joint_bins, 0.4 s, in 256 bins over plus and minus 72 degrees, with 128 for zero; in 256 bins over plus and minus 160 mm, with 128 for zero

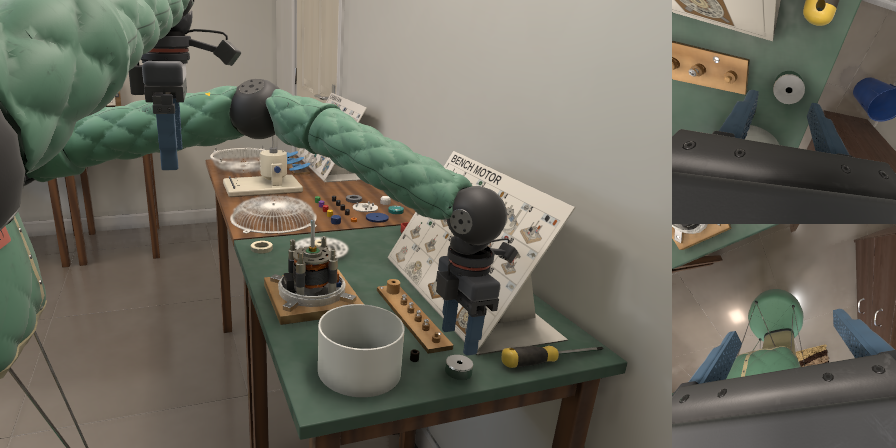R joints 127 54 -86 132 -51 100 -98, 454 -185 368, 0 0 -100, 0 -100 0, 110. L joints 104 -7 -114 57 116 -77 63, 886 -261 68, -1 0 -100, 9 -100 -1, 60. Torso joints 515. Camera 511 -948 540, 21 91 -35, 98 -22 3

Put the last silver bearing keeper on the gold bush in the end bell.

128 128 128 128 128 128 128 255 126 127 128 126 127 129 128 138 128
